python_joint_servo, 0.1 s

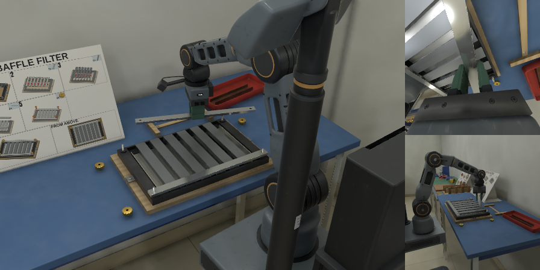R joints 1 12 103 -1 66 -67, 481 -11 93, -1 -1 -100, 91 -40 -1, 21. Torso joints 394. Base. Camera -436 638 766, 67 -49 -56, -59 -81 1
arm.servo_j([0.023, 0.215, 1.790, -0.009, 1.145, -1.175])
arm.gripper.move(0.021)
torso.move(0.394)
base.move(0.000, 0.000, 0.000)

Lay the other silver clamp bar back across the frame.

arm.servo_j([-0.078, 0.277, 1.723, -0.001, 1.147, -1.313])
arm.gripper.move(0.000)
